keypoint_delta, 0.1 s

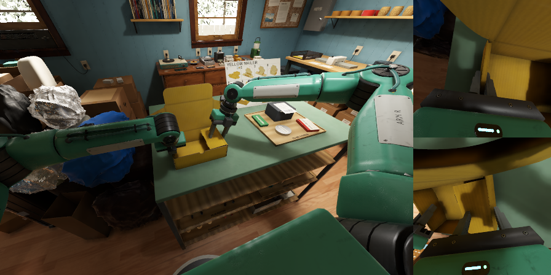R 48 412 481, -28 96 -8, 91 29 31, 55. L -151 446 420, -14 91 40, 95 1 32, 9. Base. Head -20 41. Camera 488, 0 66 75, 100 0 0

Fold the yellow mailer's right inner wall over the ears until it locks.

R479509486544526535541493534 L500500500497499499505499502 B500500500 E500500
